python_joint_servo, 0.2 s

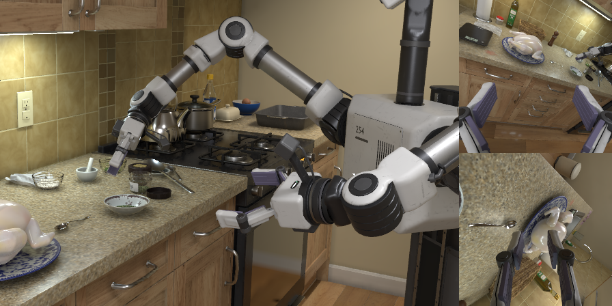R joints 138 36 89 42 -38 -49, 662 -361 150, 51 60 -62, 0 72 69, 32. L joints 150 50 96 53 -53 78, 612 355 274, 54 -82 -16, -73 -56 39, 96. Torso joints 670. Camera 966 1229 554, -35 -91 -22, -93 35 4
right.servo_j([2.404, 0.630, 1.554, 0.735, -0.666, -0.862])
right.gripper.move(0.032)
left.servo_j([2.624, 0.864, 1.673, 0.918, -0.921, 1.362])
left.gripper.move(0.096)
torso.move(0.670)

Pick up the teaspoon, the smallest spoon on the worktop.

right.servo_j([2.364, 0.597, 1.489, 0.671, -0.686, -0.941])
left.servo_j([2.624, 0.864, 1.672, 0.918, -0.922, 1.362])
